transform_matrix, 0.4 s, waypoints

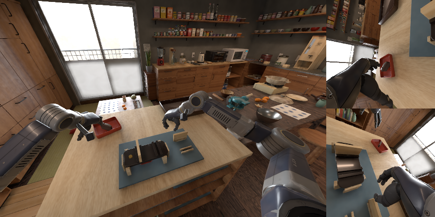R 560 -139 158, 1 1 -100, 63 78 2, 32, tips 15 23 124, 23 70 125, 6 70 125, -10 41 66, -21 39 60. L 582 274 189, 25 42 -87, -84 54 1, 96, tips 15 12 123, 21 -105 124, 4 -106 125, -13 -107 122, -27 -101 104. Base. Head -10 33. Camera 122 -16 586, 82 -15 -55, -18 -98 0
right matrix: -0.780 0.625 0.013 0.560 0.626 0.780 0.012 -0.139 -0.003 0.017 -1.000 0.158; gripper: 0.032; thumb: 0.015 0.023 0.124; index: 0.023 0.070 0.125; middle: 0.006 0.070 0.125; ring: -0.010 0.041 0.066; little: -0.021 0.039 0.060
left matrix: -0.474 -0.843 0.255 0.582 -0.731 0.538 0.420 0.274 -0.491 0.013 -0.871 0.189; gripper: 0.096; thumb: 0.015 0.012 0.123; index: 0.021 -0.105 0.124; middle: 0.004 -0.106 0.125; ring: -0.013 -0.107 0.122; little: -0.027 -0.101 0.104
base: 0.000 0.000 0.000
head: -0.178 0.580

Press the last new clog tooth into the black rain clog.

right matrix: -0.555 0.832 0.007 0.585 0.832 0.555 0.003 -0.199 -0.001 0.007 -1.000 0.143; ring: -0.010 0.041 0.065; little: -0.021 0.039 0.059
left matrix: -0.474 -0.843 0.255 0.581 -0.731 0.538 0.421 0.274 -0.492 0.013 -0.871 0.189; index: 0.021 -0.106 0.124; ring: -0.013 -0.106 0.122; little: -0.028 -0.105 0.102
